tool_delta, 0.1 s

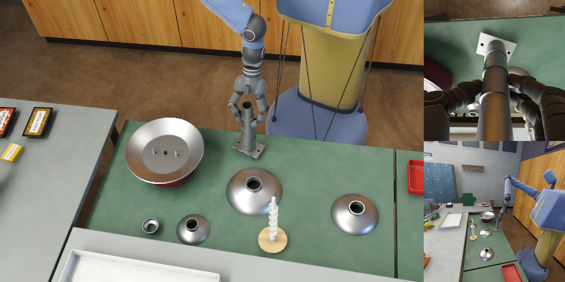R -1 1375 1078, -12 92 -37, 95 0 -31, 34, tips 0 -29 176, 15 28 178, -15 27 178. Base. Camera 1560, -8 81 58, 100 10 0

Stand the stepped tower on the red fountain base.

R478483469498500497485t500519493i500484495m500484495 B500500500
